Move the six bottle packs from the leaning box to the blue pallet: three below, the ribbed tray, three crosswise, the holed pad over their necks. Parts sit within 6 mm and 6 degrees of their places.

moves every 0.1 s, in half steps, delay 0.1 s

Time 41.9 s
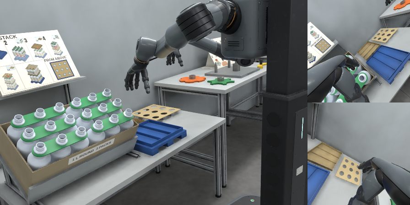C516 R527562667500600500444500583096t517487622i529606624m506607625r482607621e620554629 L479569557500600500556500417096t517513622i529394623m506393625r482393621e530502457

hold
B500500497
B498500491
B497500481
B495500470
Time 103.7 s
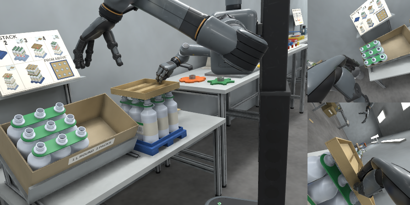C516 R504585656442581496449459425000t518538623i524553624m506554624r486543556e628553660 L459523457500600500593500464096t517513622i529394623m506393625r482393621e556520429

hold
hold
hold
R504502502500498500500
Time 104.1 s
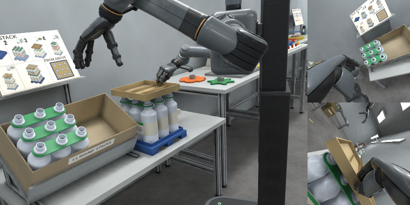C516 R504587656442581496449459425000t518538623i524553624m506554624r486543556e628554659 L459523457500600500593500464096t517513622i529394623m506393625r482393621e556520429

R507502502502498499500
R506504500
R503504500t502517494i499491497m500491495
R500502500500498500500t501506498i500497499m500497498
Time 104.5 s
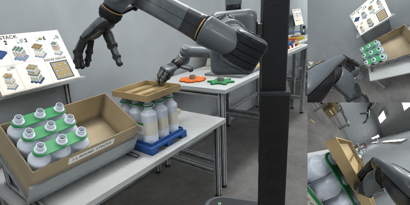C516 R505587656442582496449460424000t518538623i524553624m506554624r486543556e628553659 L459523457500600500593500464096t517513622i529394623m506393625r482393621e556520429

Rt500499500i500501500m500501500
Rt500499500m500501500
R500500500t500498500i500502500m500501500
Rt500498500i500502500m500502500
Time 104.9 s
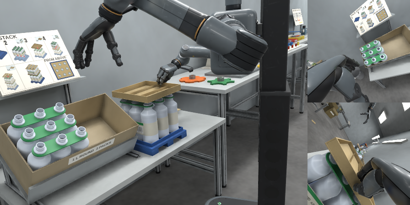C516 R505588656442582495450460423005t517535623i524556625m506556625r486543556e628553659 L459523457500600500593500464096t517513622i529394623m506393625r482393621e556520429

Rt500494500i501507500m500507500r500499502
Rt500489500i501511500m500512500r500499505
Rt500492500i501510500m500510500r500499505
Rr500499505
Rr500499505
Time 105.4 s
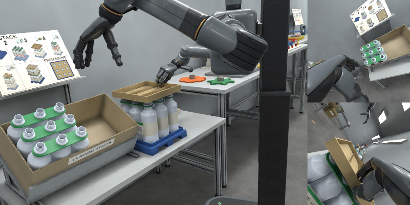C516 R505588656442582495450460423023t517527623i525566625m506567625r487542560e628553659 L459523457500600500593500464096t517513622i529394623m506393625r482393621e556520429

Rr500499505
R501494502 L497502503t500498501i500502501m500503500r500503500
R506470500 L479512518502504506500t500492502i499508501m500508500r501508500
R510444502t500497501i500503500m500503500 L456522535508510512500t500489501i499511501m500512500r501512500
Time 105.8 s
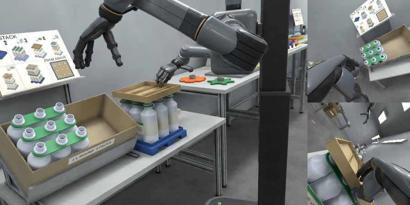C516 R505587656442581495450460423026t517526623i525568625m506568625r487540566e628553659 L459524458500600500593500464096t517512622i529394624m506394625r482394621e556520429

R509444511506496498500 L435534554512514516500t500489501i499512500m500512500r501512500
R507462523515490495500m500502500e493468525 L419546565514518522500t500496500i500501500m500500501r501506500
R501490544523480493500e474468531 L410550573513518524500t500489501i500505501m500503500r500505500e460488503
R499518562533470490500 L407550576513516524500t500498500i500503500r500502500e451478508
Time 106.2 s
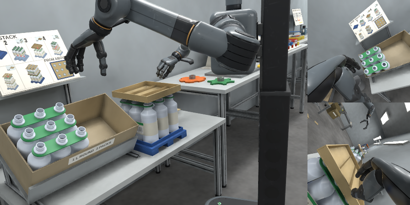C516 R507576660444583498453467418032t517523624i526571625m506571625r487540567e627546664 L443532471487599510587516454079t517500624i528406625m506404625r483407621e548519430

R496534572540464489500e472484522 L407550579514516522500t500497500r500503500e444472512
R499540572542464487500e450474531 L411550575513516521500t500502500i500499500m500500499e438464517
R502536560536470490500 L428540560509512516500t500487500i500505501m500504500r500501500e442458519
R505530546529476491500 L443530544508506512500t500500499i500501500m500502500e453454519
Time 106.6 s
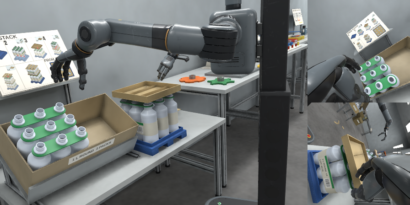C516 R507583673450586508473493404032t517523624i526571625m506571625r487540567e618543669 L425541486477595519579530447072t517497624i528409625m506407624r484410621e538513432

R506530537525478492500 L449524536508504512500t500495500i500503500m500503500
R504532539526478493500 L448524535506504510500t500506499i500498499m500501500e453518519
R506540540529476493500e487500503 L439530543506506510500e444580524
R507546544532476491500e480492507 L434536552506508510500e438598535
